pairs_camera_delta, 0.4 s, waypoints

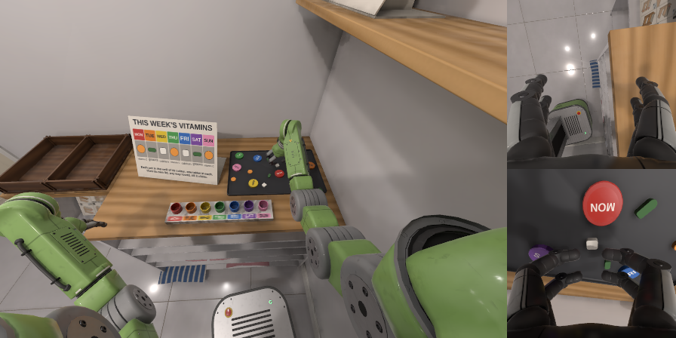R 127 -48 903, -9 43 90, -95 25 -21, 27, tips 18 -22 131, 18 22 131, -18 22 131, -18 -22 130. L -560 250 552, -28 60 75, 10 -76 65, 126, tips 18 74 147, 18 -74 147, -18 -74 147, -18 74 147. Base. Camera 695, 0 -65 -76

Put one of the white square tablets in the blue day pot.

R: position x=-5 y=+18 z=+33 rotation rx=-0.1 ry=+0.3 rz=+1.1 grip=+1 thumb thumb_x=+0 thumb_y=+0 thumb_z=+0 index index_x=+0 index_y=+1 index_z=+1 middle middle_x=+0 middle_y=+0 middle_z=+0 ring ring_x=+0 ring_y=+0 ring_z=+0 | L: position x=+0 y=+0 z=+0 rotation rx=+0.1 ry=+0.0 rz=+0.0 | base forward=+0 left=+0 turn_left=+0.0
